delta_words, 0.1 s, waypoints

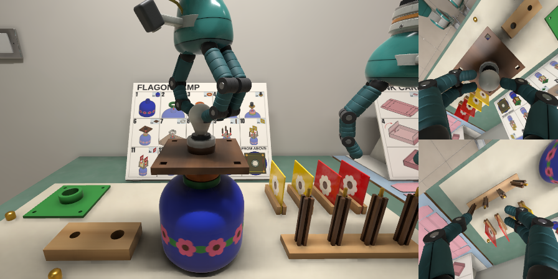R 249 97 264, 0 100 0, -89 -1 46, 58, tips 0 -38 146, 12 36 147, -12 37 146. L -11 56 282, 0 100 -1, -65 0 76, 36, tips 0 27 129, 12 -26 131, -12 -25 131. Base. Head 0 17. Camera 282, 0 30 96, 100 0 0

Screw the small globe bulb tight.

R right 1 down 1 near 1 close 1t500500500i500500500m500500500 L down 2 tipaway 0 close 11t500494501i500504500m500505500 B500500500 E498500
